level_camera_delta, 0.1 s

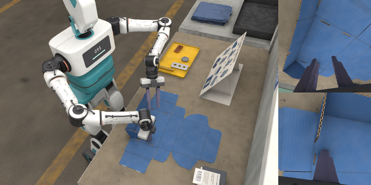R -24 1172 739, 6 99 16, 40 -17 90, 0. L 8 1078 896, 1 85 -52, 97 12 20, 40. Base. Camera 1187, -5 73 68, 100 7 0

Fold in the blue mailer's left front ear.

R501509502501500500501 L489495533515468515460 B500500500
